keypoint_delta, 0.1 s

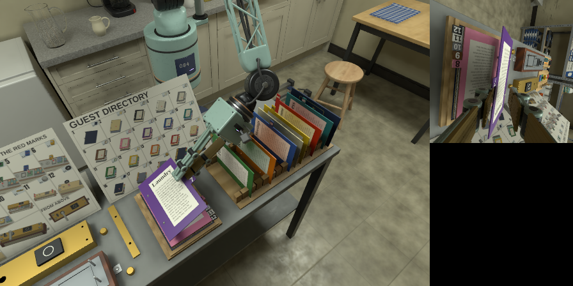R -115 625 441, -67 58 -46, -48 -82 -33, 30. Base. Camera 1618, -3 74 67, 100 4 0

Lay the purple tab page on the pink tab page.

R496502497512513508507518505 B500500500
